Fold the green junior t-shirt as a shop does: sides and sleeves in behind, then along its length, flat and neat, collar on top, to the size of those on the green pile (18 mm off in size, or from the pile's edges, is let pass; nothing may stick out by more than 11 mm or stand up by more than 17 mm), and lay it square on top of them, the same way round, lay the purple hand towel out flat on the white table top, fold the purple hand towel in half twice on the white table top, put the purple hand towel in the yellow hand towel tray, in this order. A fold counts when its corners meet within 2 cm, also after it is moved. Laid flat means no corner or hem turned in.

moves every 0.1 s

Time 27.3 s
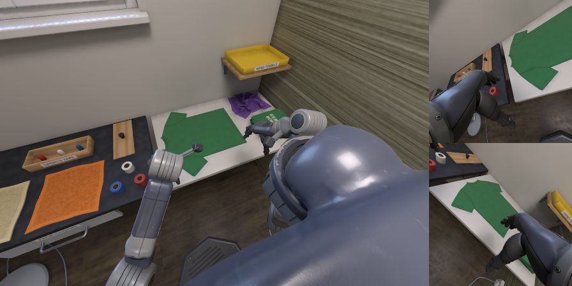C551 R542622346500600500442500581096t515488623i521606624m504606625r487607622l472604602e554629279 L458630323500600500558500419096t515512623i521394624m504394625r487393622l472396602e449625243 E464552

R500499498 L500499498
B502497499
B506490495
R500500500 L500500500 B512481490
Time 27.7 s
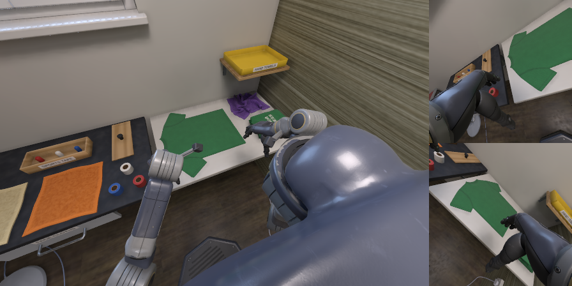C551 R542622347500600500442500581096t515488623i521606624m504606625r487607622l472604602e554629280 L458630324500600500558500419096t515512623i521394624m504394625r487393622l472396602e450625244 E464552

B518472486
B524463482
B528456479
B531451476
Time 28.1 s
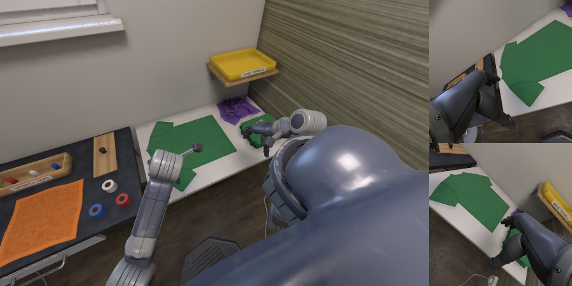C551 R542622347500600500442500581096t515488623i521606624m504606625r487607622l472604602e553629277 L458630323500600500558500419096t515512623i521394624m504394625r487393622l472396602e448625240 E464552

B533447474
B534445473
B534445473
B533447474
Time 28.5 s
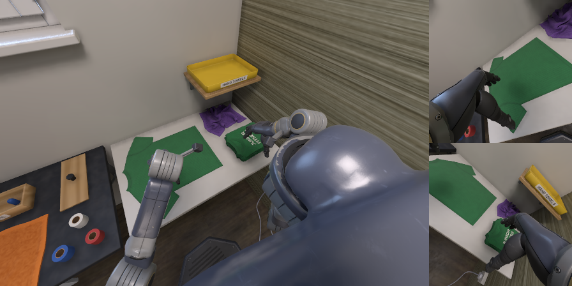C551 R542622346500600499442501581096t515488623i521606624m504606625r487607622l472604602e552629276 L458630323500600500558500419096t515512623i521394624m504394625r487393622l472396602e448625239 E464552

B531450476
B528455478
L499499497 B524462481
B519470485
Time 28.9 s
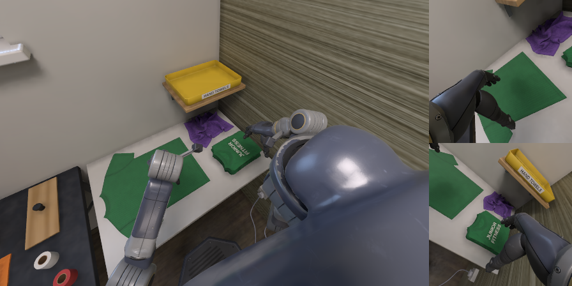C552 R542622346500600499442501581096t515488623i521606624m504606625r487607622l472604602e552629276 L458630322500600499558500419096t515512623i521394624m504394625r487393622l472396602e448625239 E464552

B514479489
B508488494
hold
hold
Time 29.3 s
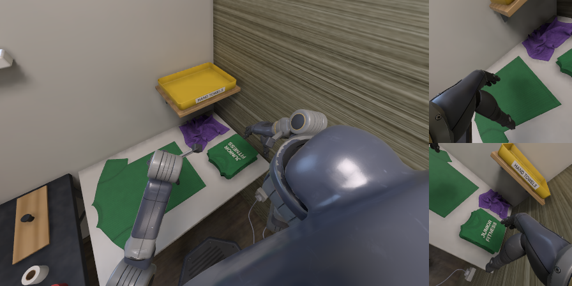C552 R542622346500600499442500581096t515488623i521606624m504606625r487607622l472604602e553629278 L457630322500600499558500419096t515512623i521394624m504394625r487393622l472396602e449625242 E464552

hold
hold
hold
hold
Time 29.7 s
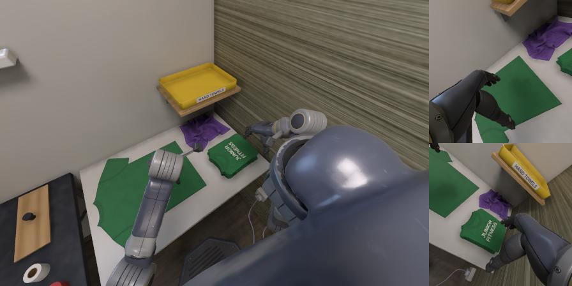C551 R542622347500600499442500581096t515488623i521606624m504606625r487607622l472604602e554629279 L458630323500600500558500419096t515512623i521394624m504394625r487393622l472396602e449625243 E464552

hold
hold
hold
hold
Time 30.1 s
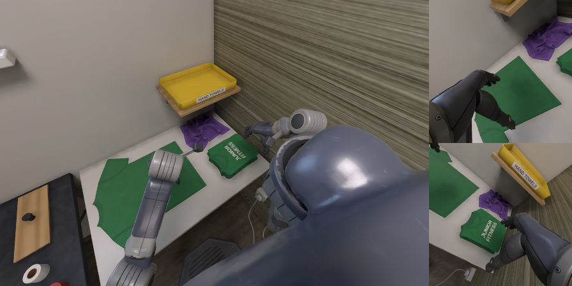C551 R542622346500600499442500581096t515488623i521606624m504606625r487607622l472604602e554629279 L458630323500600500558500419096t515512623i521394624m504394625r487393622l472396602e449625243 E464552

R500501499 L500501499
R500507499e500507500 L500507499e500507501
R500515499e501516501 L500515499e500516501
R500521499e500521500 L500521498e500521500
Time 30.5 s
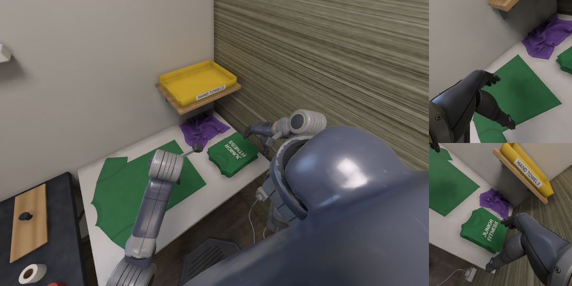C551 R542623347500600499442500581096t515488623i521606624m504606625r487607622l472604602e553628279 L458631323500600500558500419096t515512623i521394624m504394625r487393622l472396602e449624243 E464552

R500523499e497522498 L500523499e500522498
R500523498e496521498 L500523499e500521498
R500519498e500520500 L499520498e500520500
R499512498e507517504 L499512498e500517504
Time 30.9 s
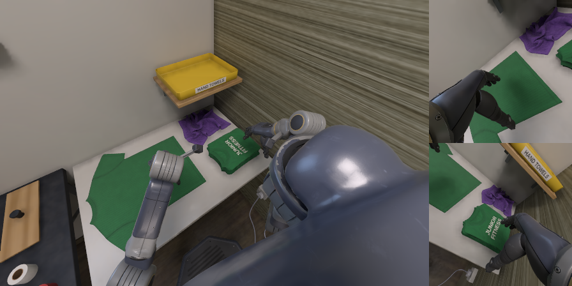C551 R542623346500600499442500582096t515488623i521606624m504606625r487607622l472604602e553629278 L458631323500600499558500419096t515512623i521394624m504394625r487393622l472396602e449625242 E464552

hold
R500499499
hold
hold
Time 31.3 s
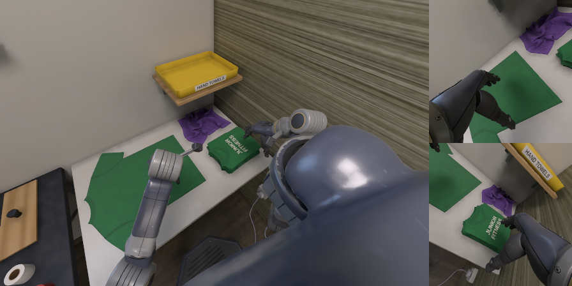C551 R542622346500600499442500581096t515488623i521606624m504606625r487607622l472604602e554629279 L458630323500600500558500419096t515512623i521394624m504394625r487393622l472396602e449625243 E464552

hold
L500500499 E506502
E527507
E558516
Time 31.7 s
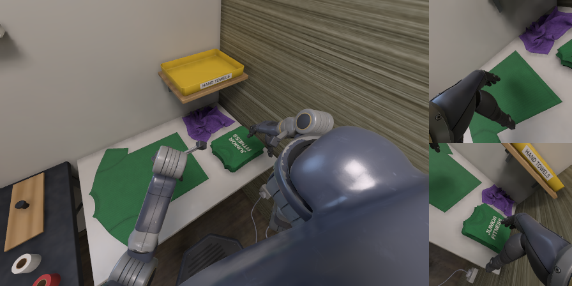C552 R549622344500600499447500585096t515488623i521606624m504606625r487607622l472604602e557629276 L463630326500600500553500415096t515512623i521394624m504394625r487393622l472396602e450625246 E468553

E586523
E598527
E588524
E558516
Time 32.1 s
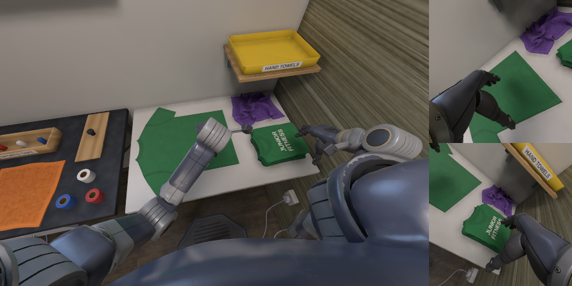C558 R587620319500600499483500599096t515488623i521606624m504606625r487607622l472604602e569627253 L501628335500600500517500401096t515512623i521394624m504394625r487393622l472396602e458623266 E490559

hold
hold
hold
hold
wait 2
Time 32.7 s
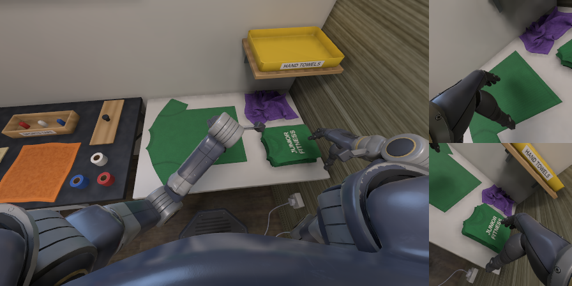C559 R592620313500600500490500599096t515488623i521606624m504606625r487607622l472604602e570627249 L508628335500600500510500401096t515512623i521394624m504394625r487393622l472396602e461623269 E494560

R492500501t500503501i500497501m500497500r500497500l500498501 L492500495t500497501i500503501m500503500r500503500l500502501
R485501502t500511501i500489501m500488500r500488500l500491504e486504506 L485500492t500489501i500511501m500512500r500512500l500509504
R480501503t500512501i500489501m500488500r500488500 L480500490t500488501i500511501m500512500r500512500
R478502504t500512500i500488500m500488500r500489500 L478500489t500488500i500512500m500512500r500512500
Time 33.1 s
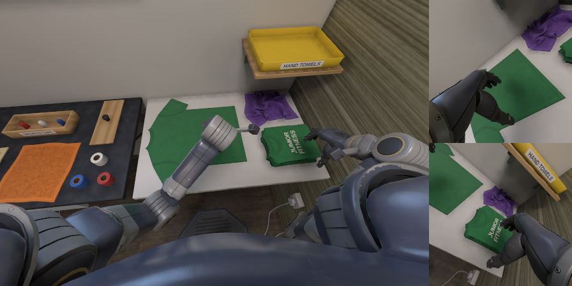C559 R587621315500600500490500599083t515497625i521596626m504596625r488597622l472597606e565628251 L502628332500600500510500401083t515503625i521404626m504404625r488403622l472403606e458625266 E494560

R477504504t500511500i500489500m500488500r500488500l501493503 L477501488t500489500i500511500m500512500r500512500l501507503
R476505504t500512500i500489500m500488500r500488500l501486503 L476502488t500488500i500511500m500512500r500512500l501514503
R474506505t500513500i500489500m500488500r500488500l501481503 L475503487t500487500i500511500m500512500r500512500l500519503
R473507506t500511500i500489500m500488500r500488500l500486501 L473504486t500489500i500511500m500512500r500512500l500514501
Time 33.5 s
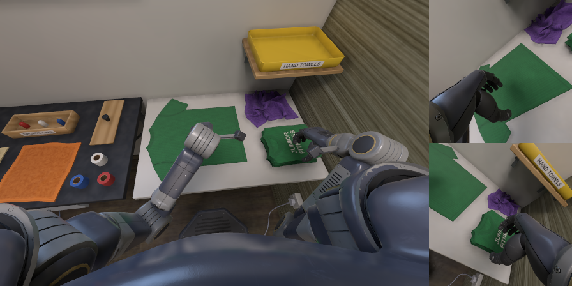C559 R577623317500600499490501599056t515511624i521582626m504582625r488582622l473582609e556629250 L492629327500600500510500401056t515489624i521418626m504418625r488418622l473418609e452628258 E494560

R472509507t500499500i500500499m500499500r500495500l500497500 L472505485t500501500i500500499m500501500r500505500l500503500
R471510507t501511498i500494499m500497499r500495500l500498500 L472505484t501489498i500506499m500503499r500505500l500502500
R472511507t500501500i500496500m500496500 L472506484t500499500i500504500m500503500
R472512507t500504500i500495500m500495500 L473507484t500496500i500505500
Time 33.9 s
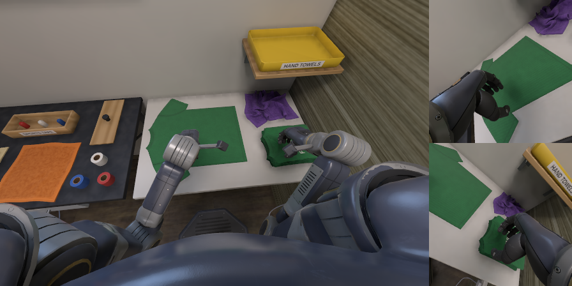C559 R565628321500600499490501599040t516520624i521575625m504576625r488575622l473576609e544629248 L480632321500600500510500401040t516480624i521425625m504424625r488425622l472424609e447630246 E494560

R473514507t500506500i500497500m500499500 L473508484t500494500i500503500m500502500
R474514507501500500500t502524495i500489498m500495499 L474509484t502476494i500511498m500505498
R475514508t500504500i500498500m500498500e472492488 L475510484t500496500i500502500m500502500
R476516508t499494501i500502501m500500501 L476510484t499507501i500498501m500500501
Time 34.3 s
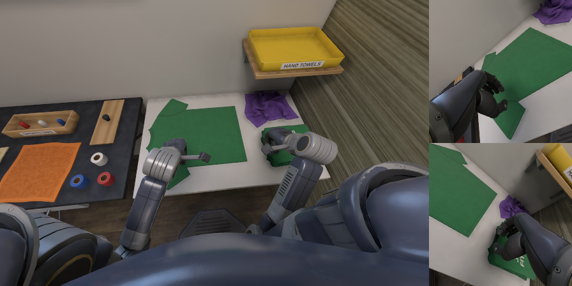C559 R553634325500600500490500599020t516534622i521567624m504571625r488574622l473576610e532626243 L469636314500600500510500401020t516466622i521433624m504429624r488426622l472424610e442629231 E494560

R479517507i500506501 L478513484m500498501
R480518507m500501500 L480516485
R481519507t500497500 L481518485i500499500
R482520506 L482519486
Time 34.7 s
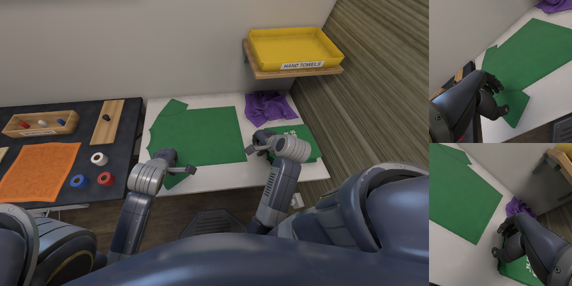C559 R544642328500600500490500599036t515521624i521573625m504573625r488574622l473576610e525623238 L459643308500600500510500401037t515479624i521427626m504427625r488426622l472424610e440624214 E494560

R484520506 L484520487
R486520505 L486520488
R488519505e492495495 L488519489
R490517505e493496497 L489517490
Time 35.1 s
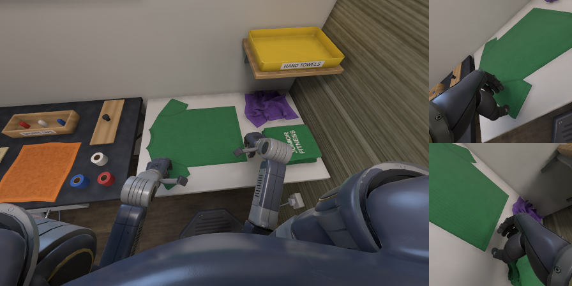C559 R537651331500600500490500599037t515520624i521573625m504573625r488574622l473576610e522621235 L453651303500600500510500401038t515480624i521427626m504427625r488426622l472424610e439618202 E494560

R491515504 L491516492
R493513503 L493513493
R496508502 L496507495
L499502498
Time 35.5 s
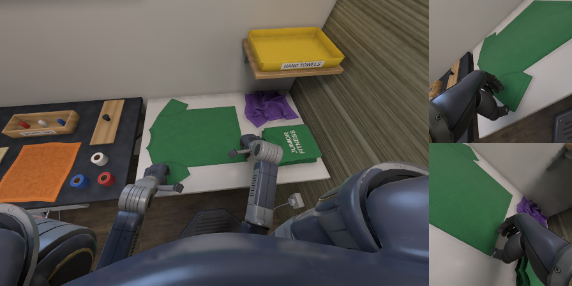C559 R534657333500600500490500599037t515520624i521573625m504573625r488574622l473576610e521620234 L450657300500600500510500401038t515480624i521427626m504427625r488426622l472424610e438614197 E494560

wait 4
R501499499 L501499499
hold
hold
R501500499
hold
hold
R500502499t500504500i500499500m500499500r500496500l500496500 L501502499t500496500i500502500m500501500r500504500l500504500
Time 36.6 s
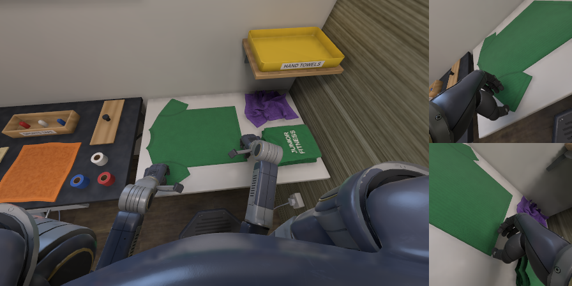C559 R534657333500600500490500599037t515520624i521573625m504573625r488574622l473576610e521620234 L450657300500600500510500401038t515480624i521427626m504427625r488426622l472424610e438614197 E494560

R500505499t501517497i500492499m500496499 L501505499t501484497i500509498m500504499
R501508498t500505500i500498500m500499500 L500508499t500496500i500503500m500501500
R501509498t502517496i500490498m500494499 L499509498t501484496i500509498m500505499
R500510499t500493502i500501501m500499501 L499510498t500506502i500498501m500501501
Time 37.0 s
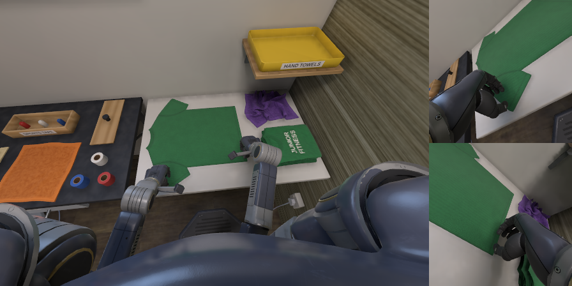C559 R535660333500600500490500599022t515531623i521568625m504570625r488570622l473572610e520620233 L450660300500600500510500401023t515470623i521433625m504429625r488430622l472428610e438614197 E494560

R500511498t500493501 L500511498t500506501
R501511498 L500511498i500495501
R501511498m500501500 L500511498
R501510499 L500510499
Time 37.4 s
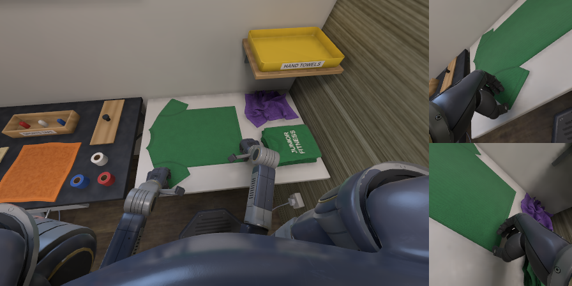C559 R535665332500600500490500599029t515525624i521569626m504569626r488570622l473572610e520619232 L449665299500600500511500401030t515475624i521431625m504430626r488430622l472428610e438613196 E494560

R501509499 L500509499
R500508499 L500508499
R500506499e496499500 L500506499
R501503499 L500503499
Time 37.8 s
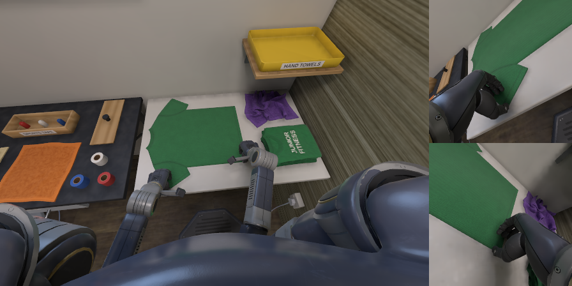C559 R535669332500600500490500599030t515524624i521569626m504569625r488570622l473572610e519619232 L449669299500600500510500401030t515476624i521431625m504431625r488430622l472428610e438613196 E494560

hold
hold
hold
R500501501t500504500i500494500m500495500r500495500l500495500 L500501500t500495500i500504500m500505500r500505500l500505500
R500501502 L500501501
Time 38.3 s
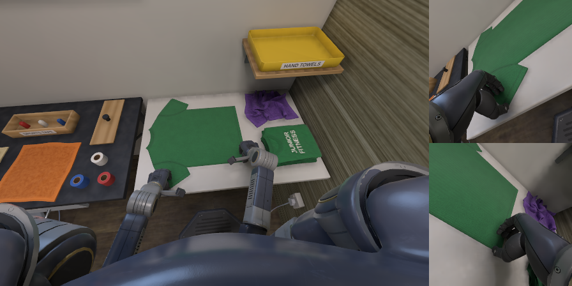C559 R535669332500600500490500599028t515525624i521568626m504569625r488569622l473571610e519619232 L449669299500600500511500401028t515475624i521431625m504431625r488431622l472429610e439613196 E494560

R500501502t500504500i500494500m500495500r500495500l500495500 L500501502i500504500m500505500r500505500l501506500
R500501502t500504500i500493499m500495500r500495500l500494500 L500501502t500496500i500505500m500505500r500505500l501506500
Ri500493499m500495500r500495500l500494500 L500501501m500505500r500505500l500506500
R500501501t500503500i500494500m500495500r500494500l500494500 L500501501t500497500i500504500m500505500r500505500l500506500
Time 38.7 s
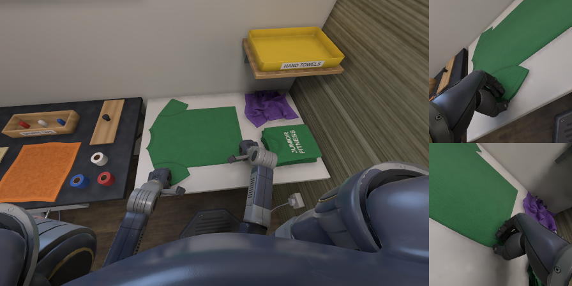C559 R535669333500600500490500599015t515530624i521560625m504561625r488562622l472563610e520620233 L449669300500600500511500401016t515469624i521438625m504438625r488438622l473437610e439614197 E494560

R500500502t500504500i500496500m500495500r500494500l500494500 L500501501t500497500i500505500m500505500r500505500l500506500
R500500502i500495500m500496500r500494500l500494500 L500501501t500496500m500505500r500505500l500506500
R500501502t499504500i500495500m500496500r500494500l500494500 L500501501t500496500i500504500m500505500r500505500l500506500
R500501502t499504500i500495500m500496500r500494500l500494499 L500501501t500496500i500505500m500505500r500505500l500506499
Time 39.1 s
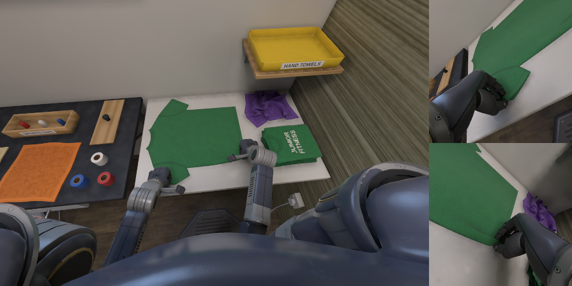C559 R534669334500600500490500599006t515534624i521554626m504556625r488555622l472556610e521620234 L449669301500600500510500401007t515466624i521443625m504444625r488444622l472445610e439615198 E494560

Rt500505500i500495499m500496500r500494500l500494499 Lt500496500m500505500r500505500l500506499
Rt500505500i500495499m500496500r500494500l500495500 L501501500t500495500i500505500m500505500r500506500
Rt500506500i500495499m500495500 Lt500495500i500505500m500505500r500506500
Rt500508499m500495500 Lt500494500i500505500m500506500
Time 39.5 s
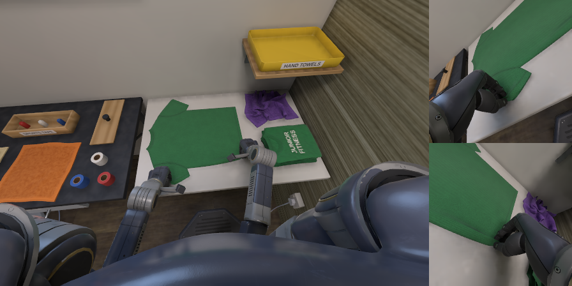C559 R534669335500600500490500599001t515535625i521551626m504552625r487548622l472549610e521621234 L449668302500600500510500401000t515463625i521447626m504449626r487451622l472451609e439615199 E494560

Rt500503499m500495500 Lt500493499i500506498
Rt502521492i498489495m500495497 Lt500493499i500503499m500502499
Rt504538482i497480491m501491494 Lt502478491i499512495m501506496
Rt507550471i497473486m501488492 Lt504462481i497520491m501511494
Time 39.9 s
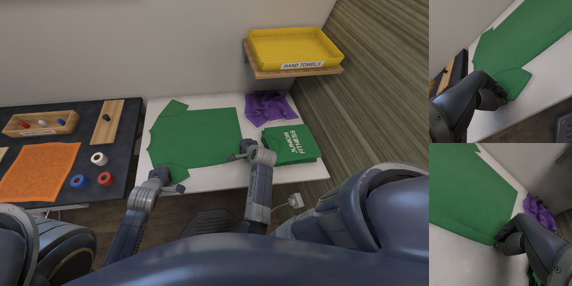C559 R534669335500600500490500599000t515536625i521551626m504550625r488547622l472549610e521621234 L449668302500600500510500401000t515462626i522449626m504451626r488453622l472451609e439615199 E494560

Lt507453470i496527486m501514491
L500502499t506454471m501514492
R500501500t506548471 Lt507454472m501514492
Lt507454472
L500502499500500500500
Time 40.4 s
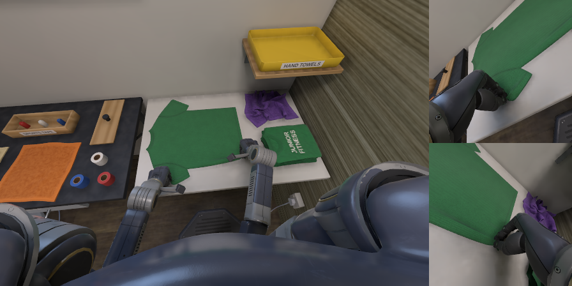C559 R534669335500600500490500599000t516537625i521550626m507551626r488547622l472549610e521621234 L449668302500600500510500401000t515460625i522449626m504451626r488453622l472451609e439615199 E494560

Lm501515492
hold
hold
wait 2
Re505501499
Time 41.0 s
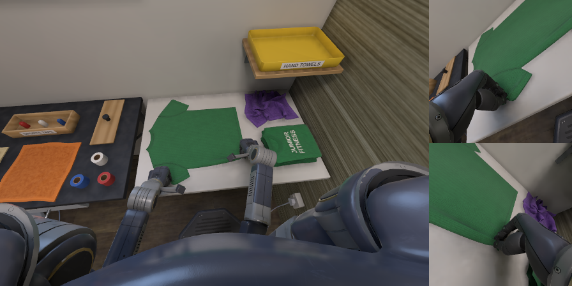C559 R534669335500600500490500599000t516537625i521550626m507551626r488547622l472549610e521621234 L449668302500600500510500401000t515459625i522450626m504451626r488453622l472451609e439615199 E494560

Re515505497
Re522507495
Re523507496
Re522506497 L500502499
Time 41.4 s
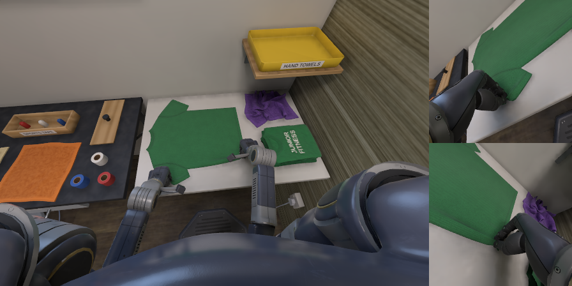C559 R534669335500600500490500599000t516537625i521551626m507551626r488547622l472549610e529623233 L449669302500600500510500401000t515459625i522450626m504451626r488453622l472451609e439615199 E494560

Re521505498
Re519505499
Re518504499
Re517503500
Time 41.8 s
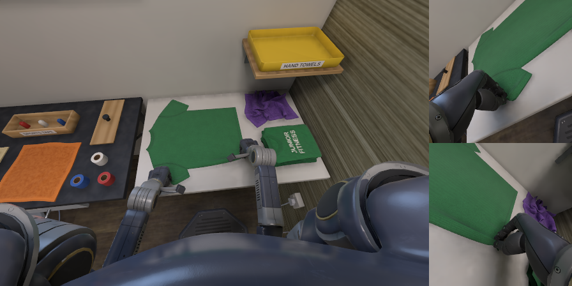C559 R534669335500600501490499599000t516537625i521551626m507551626r488547622l472549610e537625232 L449669302500600500510500401000t515459625i522450626m504451626r488453622l472451609e439615199 E494560

R500500497 L500501497
R501499493 L501499493
R501498488 L501498488i496527485
R501498485 L501497485
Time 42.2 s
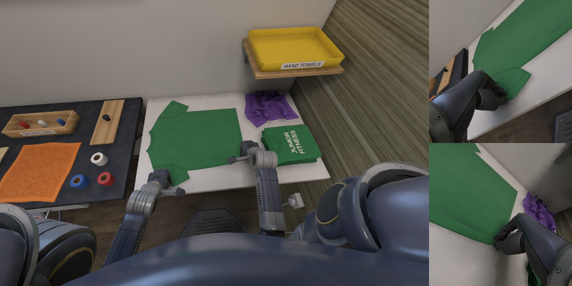C559 R535668331500600500490500599000t516537625i521551626m507552626r488547622l472549610e538624229 L449668298500600500510500401000t515459625i522450626m504451626r488453622l472451609e439613196 E494560

R502498484 L502497484
R502498483e497493484 L502497484
R502499483e502493483 L502498484
R502499484e505493484 L502498484
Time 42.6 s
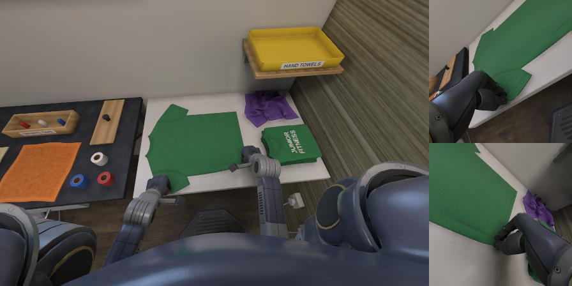C559 R535668324500600500490500599000t516537625i521551626m507552626r488547622l472549610e536621222 L450667292500600500510500401000t515459625i522450626m504451626r488453622l472451609e438607190 E494560

R502499486e505494486 L502499486
R501500488e504495489 L502500488
R501498493499500499500e504498495 L501494493499500500500
R501496497497500499500 L500485499497500500500
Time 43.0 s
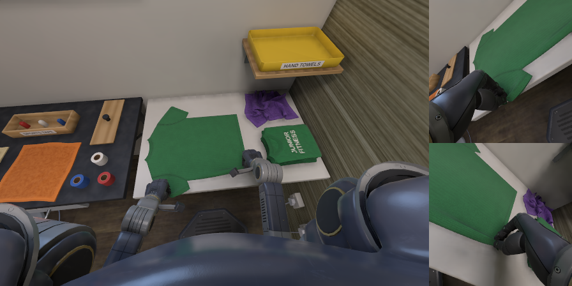C559 R536667320501600499490501599000t516537625i521551626m507552626r488547622l472549610e538619217 L450665288500600499511499401000t515459625i522450626m504451626r488453622l472451609e439603186 E494560

R500495501496500500500 L499480503496500500500
R500494503496500500500 L499478507496500499500
R500494504496500500500 L499479509496500499500
R500494504496500500500 L499479511496500500500
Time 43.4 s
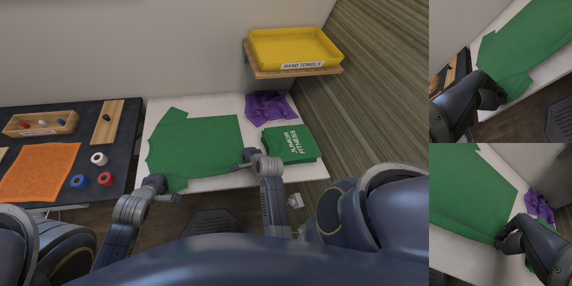C559 R536664321501600493490507599000t516537625i521551626m507552626r488547622l472549610e540621221 L450655290501600493511493401000t515459625i522450626m504451626r488453622l472451609e438608190 E494560

R500494504496500499500 L500480512496500500500
R500495504496500499500 L499481514496501500500
R499495505496500500500 L498482516496500500500
R499495506496500500500 L499483518496500500500t507455472
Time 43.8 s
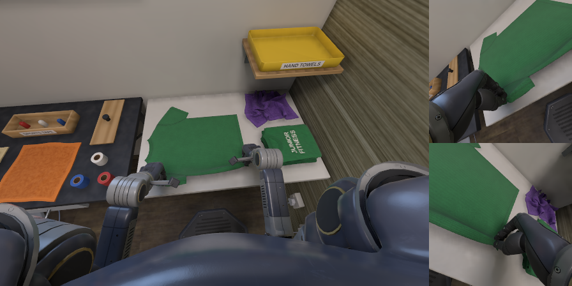C559 R536662323501599487490513599000t516537625i521551626m507552626r488547622l472549610e542624228 L449647297501599487510487401000t514459625i522450626m504451626r488453622l472451609e440618203 E494560

R500496507497500500500 L498485520496500500500
R500496507497500500500 L498486521496500499500m502516491
R499496507496500500500 L498488522496500499500
R499496507496500500500 L498489523497500500500
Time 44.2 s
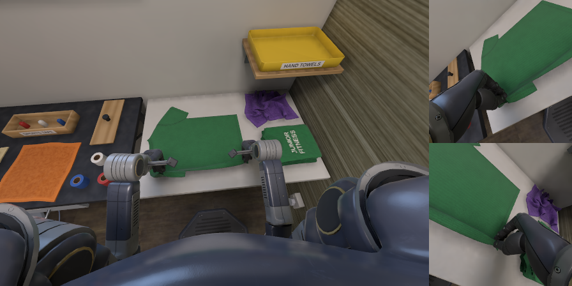C559 R535660326502598482490519598000t516537625i521551626m507552626r488547622l472549610e546627235 L448641306502598481510481402000t514455624i522451625m503450627r488453622l472451609e444627223 E494560

R499497507496500500500 L497491524497500500500
R499498507496500499500 L497493525496500500500i496526486
R499498507497499499500 L498494526496500500500
R499498508497499500500 L498496526497500500500
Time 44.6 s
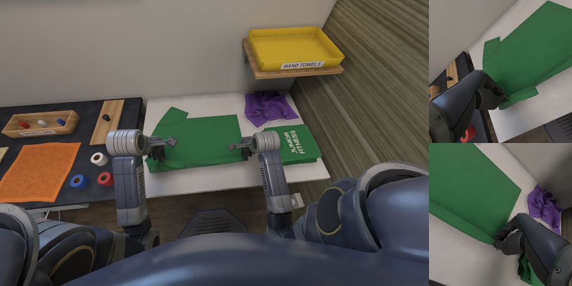C559 R535659329503597476490524597000t516537625i521551626m507552626r488547622l472549610e550629243 L447638318502597476510476404000t513454623i522452625m503450627r488453622l472451609e447630242 E494560

R500498506497500500500 L498497518498500500500
L499498507
hold
L500500498
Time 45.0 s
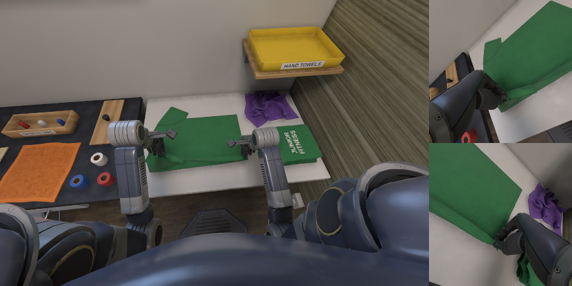C559 R535659330503597474490526596000t516537625i521551626m507552626r488547622l472549610e551629247 L447638321502597474510474404000t513454623i522453624m502450627r488453622l472451609e448629249 E494560

hold
hold
hold
hold
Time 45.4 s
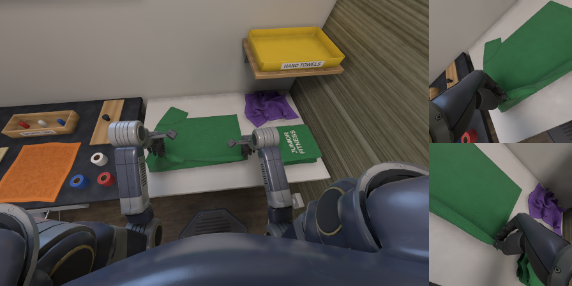C559 R535659330503597474490526596000t516537625i521551626m507552626r488547622l472549610e551629247 L447638321502597474510474404000t513454623i522453624m502450627r488453622l472451609e448629249 E494560

hold
L500499501
R499500503499500500500 L499500510499500499500
R499500507497500500500 L497501521497500499500
R499500508496500500500 L497503527496500500500
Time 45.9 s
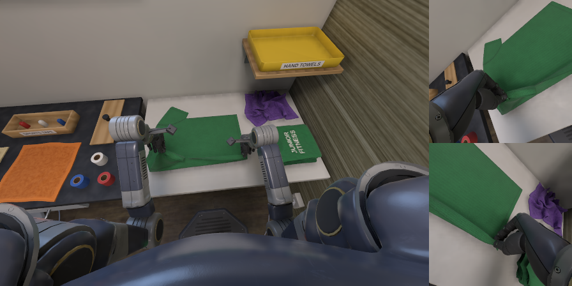C559 R535659332503596472490528595000t516537625i521551626m507552626r488547622l472549610e553630251 L446638326503596472509472404000t513454623i522453624m502450627r488453622l472451609e449629255 E494560

R500501508496500499500 L497504527496500500500
R499501507496500499500 L498506524497500500500
R499501506497500500500 L498508522497500500500
R499501506497500500500 L498509522497500500500e505493520
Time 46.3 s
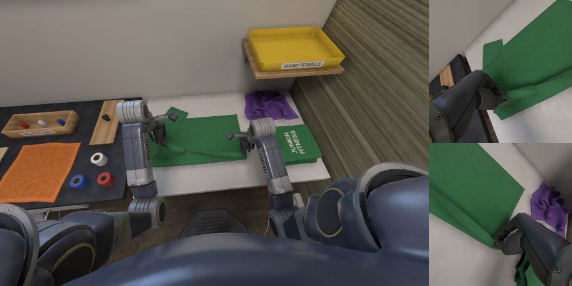C560 R534660335504594467490534594000t516537625i521551626m507552626r488547622l472549610e556629257 L445641337503594466509466406000t513454623i522454624m502449627r488453622l472451609e450626266 E494560

R500502507496500500500 L497511521497500500500
R500503507496500500500 L498513520497500499500
R499503506497500500500 L498515519497500500500
R499503505497500499500 L498516517497500500500
